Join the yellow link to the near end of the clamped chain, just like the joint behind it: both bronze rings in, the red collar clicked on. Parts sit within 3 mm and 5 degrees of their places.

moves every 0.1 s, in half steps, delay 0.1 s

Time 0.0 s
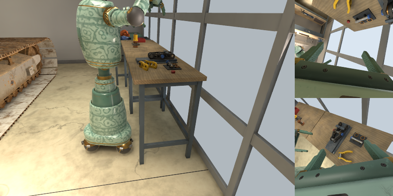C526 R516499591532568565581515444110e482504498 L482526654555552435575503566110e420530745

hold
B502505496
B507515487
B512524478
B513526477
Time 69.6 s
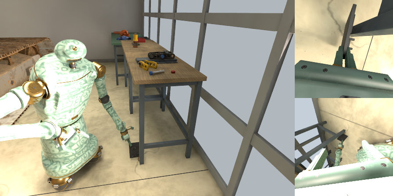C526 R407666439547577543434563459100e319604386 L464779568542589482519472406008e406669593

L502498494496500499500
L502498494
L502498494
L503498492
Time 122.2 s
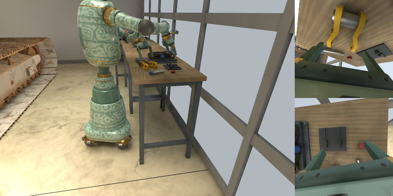C526 R549573602538591517535503406110e496519528 L499586616532587461577500564110e449556699

hold
hold
L496520500500502500500
L494542498
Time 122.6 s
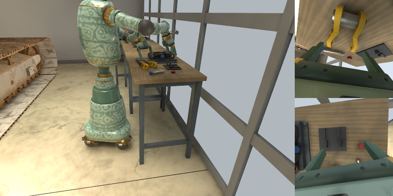C526 R549573602538591517535503406110e496519528 L499587616531587461578500563110e449557699

L496554498
L496556500
L498554500
L498544500500502498500
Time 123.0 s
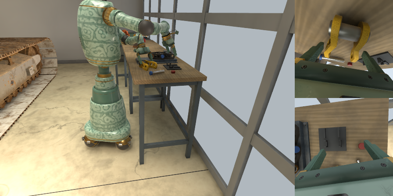C526 R549573602538591517535503406110e496519528 L498599616531587461578500563110e445561699

L498526500
hold
hold
hold
L500498500500500500460
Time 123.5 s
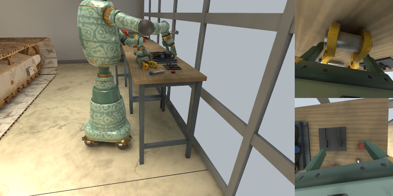C526 R549573602538591517535503406110e496519528 L498603616531587461578500562110e444562699

L500498500500500500460e496506496
L500498500500500500460
L500498500500498500490
L500486500500498500490
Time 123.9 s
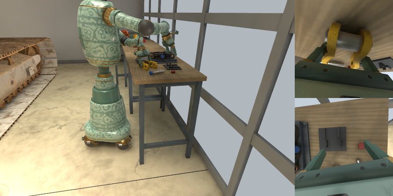C526 R549573602538591517535503406110e496519528 L498602616531587461578500562091e444562698

L498466500500498500490
L498432502498496500500
L494402506498490500500
L488382520500482500500
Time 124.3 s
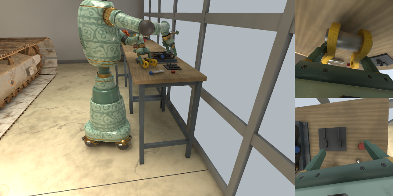C526 R549573602538591518535503406110e497519528 L498592617531587463575501566091e447559699

L483384532502474502500e524468512
L477402546502468502500e518474518
L473422556502466500500e513476530
L469440567502464500500e509476542
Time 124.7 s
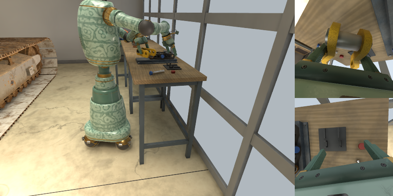C526 R549573602538591518535504406110e496519528 L494575625536589471561501579091e450555701

L467454575502462500500e505476552
L465470581502458500500e501478560
L463480589502456498500e495476570
L464494597500452496500e483478576
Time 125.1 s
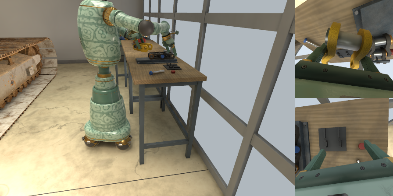C526 R549573602538591518535504406110e496519528 L487569641541590485535500594091e451550711

L464510605500448494500e469484581
L474528600500446492500e459502571
L487546586500448490500e449522551
L503554562500460492500e453530531
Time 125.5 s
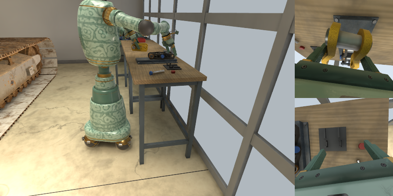C526 R549573602538591517535503406110e496519528 L481576664548588504493500600091e441551728

L513548534502476494500e466526515
L514530514e484514506
L506508504e494504502
L500492502500498498500e500500502
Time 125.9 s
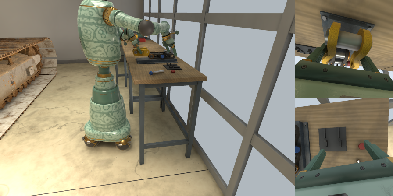C526 R549573602538591517535503406110e496519528 L483585668549587509483499599091e437555730

Le502498502
hold
L504494498
L510502498
